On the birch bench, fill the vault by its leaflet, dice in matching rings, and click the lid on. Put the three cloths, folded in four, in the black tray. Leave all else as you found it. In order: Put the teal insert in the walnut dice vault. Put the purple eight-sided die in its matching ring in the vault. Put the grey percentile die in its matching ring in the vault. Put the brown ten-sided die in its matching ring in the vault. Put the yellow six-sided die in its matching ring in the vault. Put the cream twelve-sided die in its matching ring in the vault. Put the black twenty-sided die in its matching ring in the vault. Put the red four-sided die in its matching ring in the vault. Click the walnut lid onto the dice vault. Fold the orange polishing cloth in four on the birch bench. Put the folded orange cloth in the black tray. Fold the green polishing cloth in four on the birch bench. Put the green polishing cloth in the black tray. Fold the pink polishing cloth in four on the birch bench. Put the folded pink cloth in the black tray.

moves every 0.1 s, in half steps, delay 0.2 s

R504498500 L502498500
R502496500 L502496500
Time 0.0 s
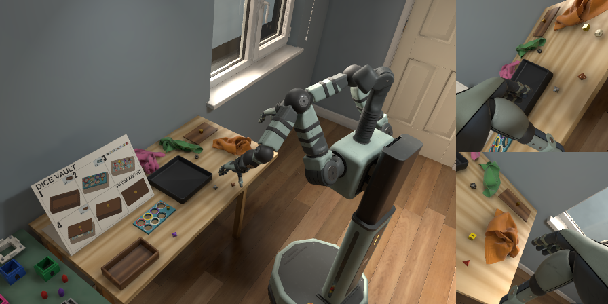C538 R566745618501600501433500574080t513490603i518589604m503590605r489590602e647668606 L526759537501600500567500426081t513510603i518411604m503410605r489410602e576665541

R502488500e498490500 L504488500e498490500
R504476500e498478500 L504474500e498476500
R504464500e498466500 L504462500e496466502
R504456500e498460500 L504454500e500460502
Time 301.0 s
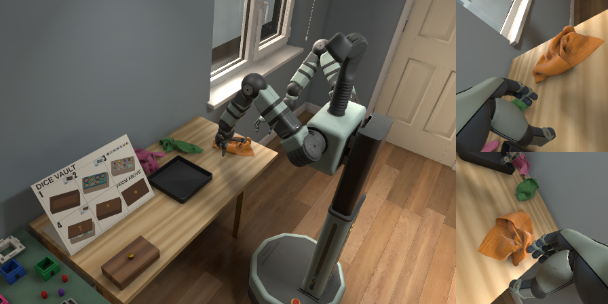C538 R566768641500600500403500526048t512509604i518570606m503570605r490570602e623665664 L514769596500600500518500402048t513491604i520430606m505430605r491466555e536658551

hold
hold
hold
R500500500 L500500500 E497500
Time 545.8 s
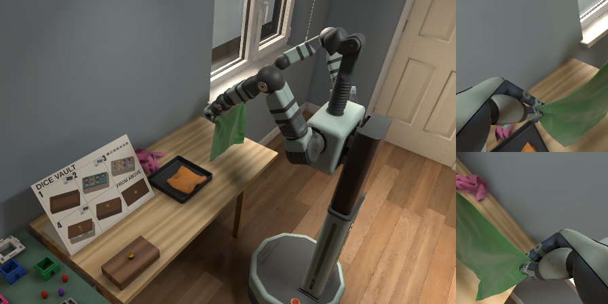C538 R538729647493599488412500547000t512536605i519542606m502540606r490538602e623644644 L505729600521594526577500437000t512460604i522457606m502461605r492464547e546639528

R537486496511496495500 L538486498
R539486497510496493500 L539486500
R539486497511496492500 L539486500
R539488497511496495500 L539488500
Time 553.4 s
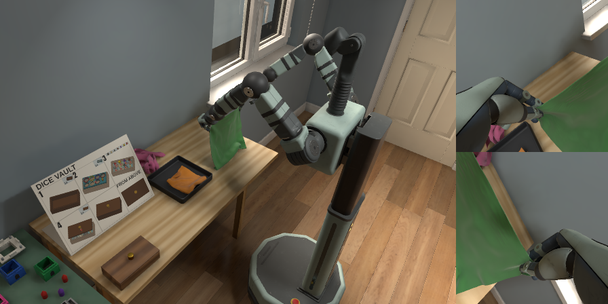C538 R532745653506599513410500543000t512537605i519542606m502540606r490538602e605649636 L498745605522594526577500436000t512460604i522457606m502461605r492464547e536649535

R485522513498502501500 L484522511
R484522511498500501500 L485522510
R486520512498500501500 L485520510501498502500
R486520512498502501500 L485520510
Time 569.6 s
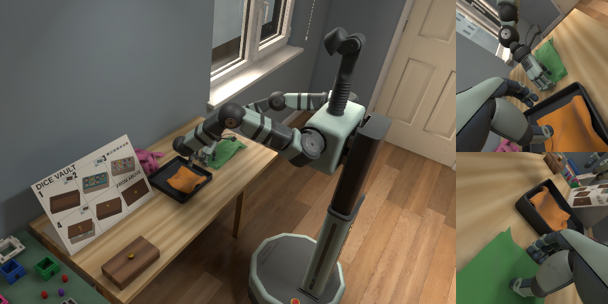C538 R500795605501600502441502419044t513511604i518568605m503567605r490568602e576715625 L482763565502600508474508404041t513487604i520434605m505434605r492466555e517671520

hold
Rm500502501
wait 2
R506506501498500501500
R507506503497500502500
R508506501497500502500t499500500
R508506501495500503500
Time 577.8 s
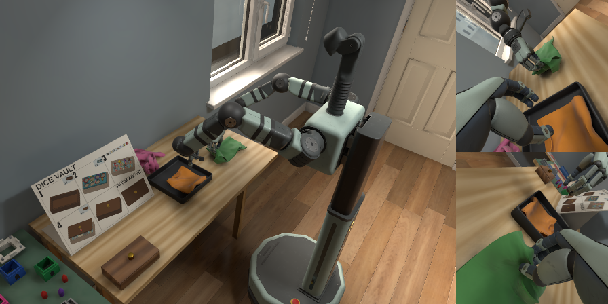C538 R507783613498600497441497420000t513535603i518548605m503547604r490544602e579696635 L482763565502600508474508404041t513487604i520434605m505434605r492466555e517671520

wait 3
R508494504498500501500
R512488511
R516482516498500501500
R518480519497500502500
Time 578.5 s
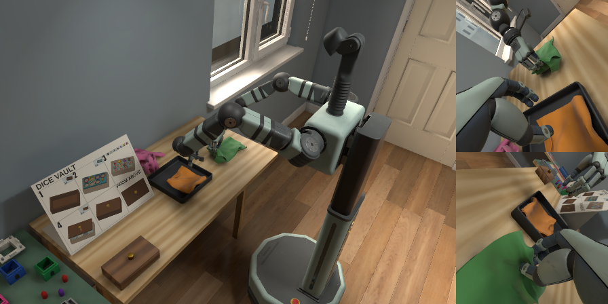C538 R507783614498600497441496420000t513535603i518548605m503547604r490544602e579696636 L482763565502600508474509404041t513487604i520434605m505434605r492466555e517671520

R519480521
R519478521498500504500
R519478521
R519478521497500502500
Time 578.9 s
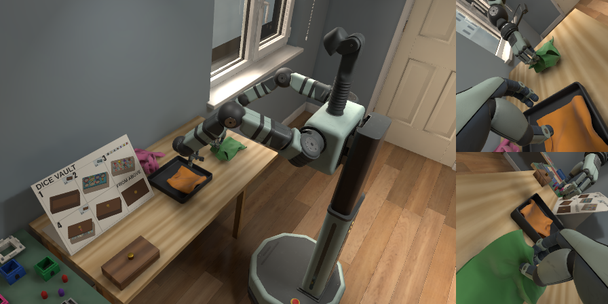C538 R510779618497600495441494420000t513535603i518548605m503547604r490544602e582692639 L482763565502600508474508404041t513487604i520434605m505434605r492466555e517671520

R519480521
R518480519497500502500
R519480521497500502500
R518480522497500502500
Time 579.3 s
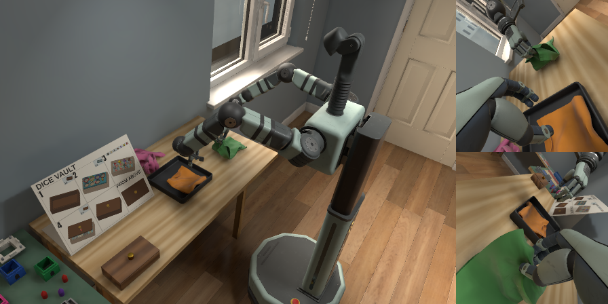C538 R514775622495600493441492420000t513535603i518548605m503547604r490544602e585687643 L482763565502600508474509404041t513487604i520434605m505434605r492466555e517671520

R519486521497500502500
R518494519497500502500
R518502519495500503500
R518510519495500503500
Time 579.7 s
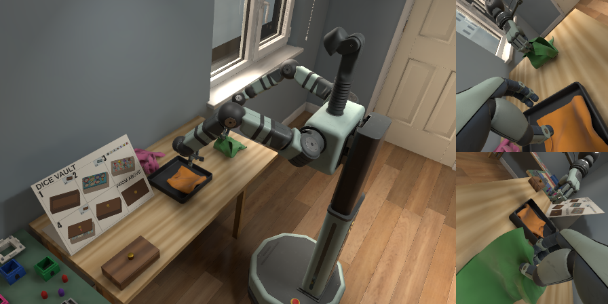C538 R517772627494599491441489420000t513535603i518548605m503547604r490544602e588684646 L482763565502600508474509404041t513487604i520434605m505434605r492466555e517671520

R518516522493500505500
R517520520495500506500
R518522522495502506500
R518520519493502505500
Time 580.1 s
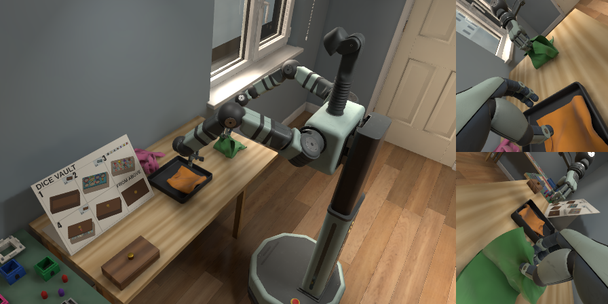C538 R520774631491599487441484421000t513535603i518548605m503547604r490544602e590686651 L482763565502600508474509404041t513487604i520434605m505434605r492466555e517671520

R518520519493500505500
R518520519495500503500
R518522522495502503500
R517522520495502506500
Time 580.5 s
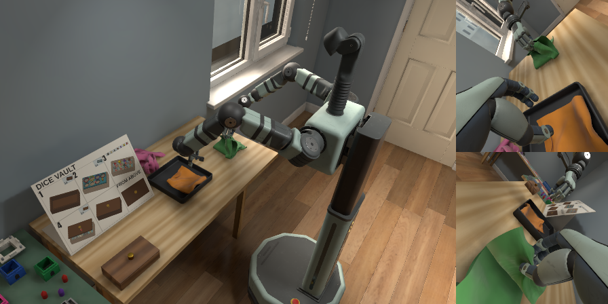C538 R523779635487598483441479422000t513535603i518548605m503547604r490544602e593691655 L482763565502600508474508404041t513487604i520434605m505434605r492466555e517671520

R517520520495500506500
R517520520493500505500
R518520519493502505500
R517520517493502505500
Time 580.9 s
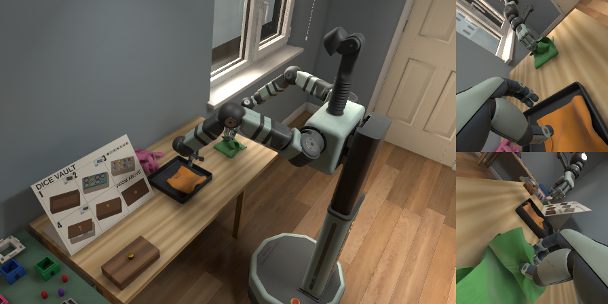C538 R526784639484596479442474423000t513535603i518548605m503547604r490544602e596697658 L482763565502600508474508404041t513487604i520434605m505434605r492466555e517671520

R513516515
R510510510497500502500
R506504505
hold
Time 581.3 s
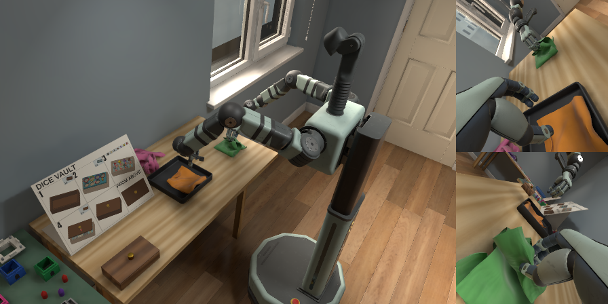C538 R529788643482595476442469425000t513535603i518548605m503547604r490544602e599704661 L482763565502600508474508404041t513487604i520434605m505434605r492466555e517671520

hold
R503498498
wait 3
R498492494503500500500
R495486489504500499500
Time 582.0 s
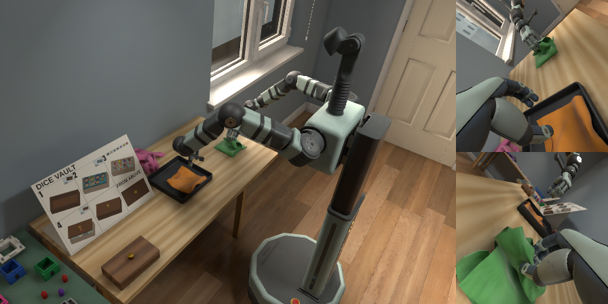C538 R529788643481595475442469425000t513535603i518548605m503547604r490544602e599705661 L482763565502600508474508404041t513487604i520434605m505434605r492466555e517671520

R490480482505498497500
R489476478505498494500
R487474478507500495500
R487474478507500495500
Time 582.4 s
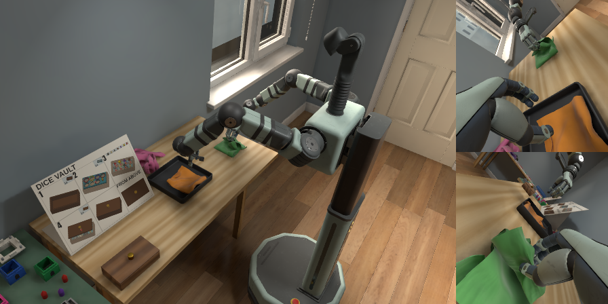C538 R528786641482596477442471424000t513535603i518548605m503547604r490544602e598702660 L482763565502600508474508404041t513487604i520434605m505434605r492466555e517671520

R488474476507498495500
R487474478507498495500
R487476478507500495500
R487474478507500495500
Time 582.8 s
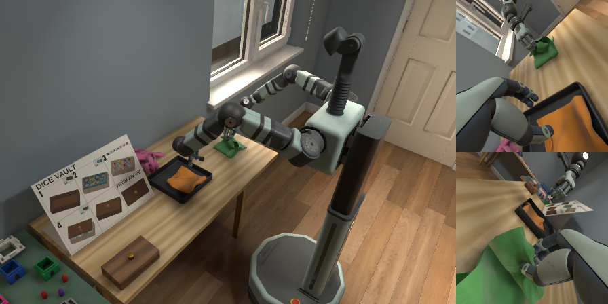C538 R524781637486597482442477422000t513535603i518548605m503547604r490544602e594694656 L482763565502600508474508404041t513487604i520434605m505434605r492466555e517671520

R487474478507498495500
R488474476507498495500
R487476478507500495500
R487480478507500495500
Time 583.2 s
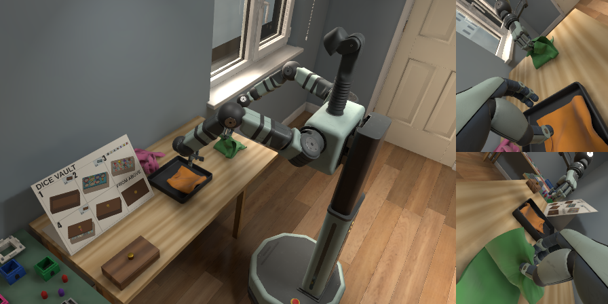C538 R521776632489599487441483421000t513535603i518548605m503547604r490544602e591688652 L482763565502600508474508404041t513487604i520434605m505434605r492466555e517671520

R487486478507498495500
R486494476507498495500
R484502474505500497500
R484508474505500497500
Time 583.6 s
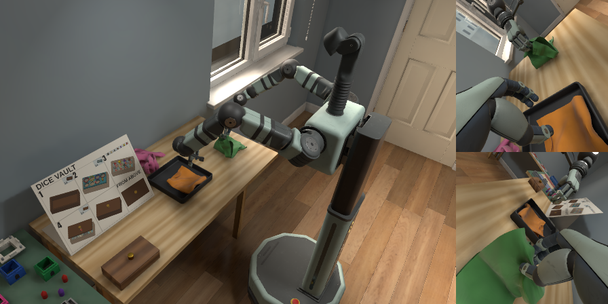C538 R518772628493599491441489420000t513535603i518548605m503547604r490544602e588684647 L482763565502600508474508404041t513487604i520434605m505434605r492466555e517671520

R486512473505500497500
R486512473505500497500
R486514473503500498500
R484514474505500497500
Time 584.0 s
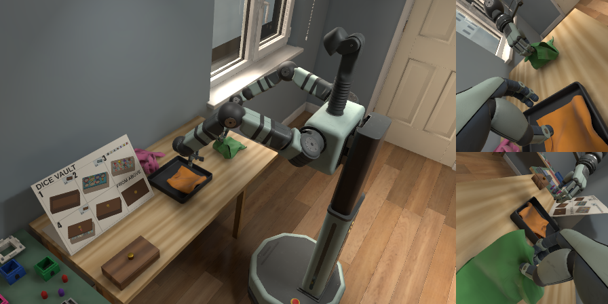C538 R514774622496600495441494419000t513535603i518548605m503547604r490544602e585685642 L482763565502600508474508404041t513487604i520434605m505434605r492466555e517671520

R486514476
R486512476506502498500
R489510481
R492506486502500499500
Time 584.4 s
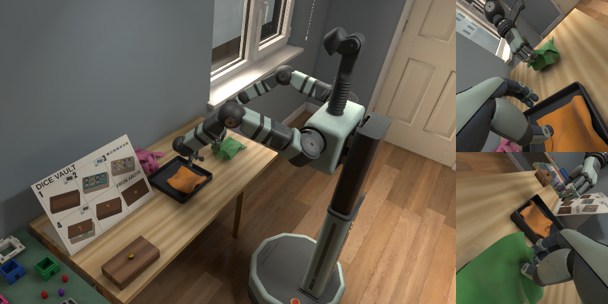C538 R510777617498600498441497419000t513535603i518548605m503547604r490544602e581688637 L482763565502600508474508404041t513487604i520434605m505434605r492466555e517671520

hold
hold
hold
hold
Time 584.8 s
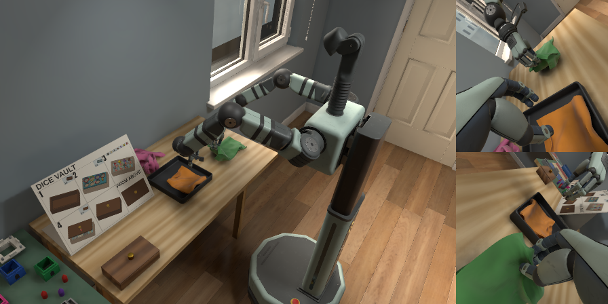C538 R508779613500600500441500420000t513535603i518548605m503547604r490544602e579690634 L482763565502600508474509404041t513487604i520434605m505434605r492466555e517671520

R504486499
R506476498
R507462500
R508454501
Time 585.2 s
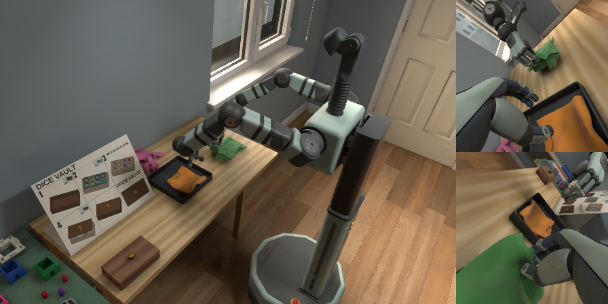C538 R508777613499600500441500420000t513535603i518548605m503547604r490544602e579690634 L482763565502600508474508404041t513487604i520434605m505434605r492466555e517671520

R508450501502500499500
R510452500
R510452500
R510450500
